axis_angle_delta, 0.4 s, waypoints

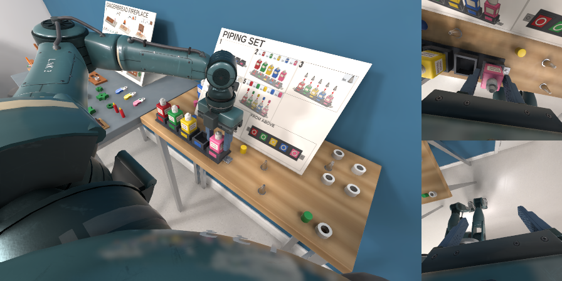R 287 -326 242, 0 0 -100, 0 -100 0, 110. L 377 281 56, -1 0 -100, 1 -100 0, 51. Base. Camera 90 54 432, 52 47 -72, 67 -75 0

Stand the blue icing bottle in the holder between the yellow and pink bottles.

right position: 0.0 0.0 0.0
left position: 0.6 1.4 5.2; rotation: 0.00 -0.47 -0.88 4.8
base: 0.0 0.0 0.0
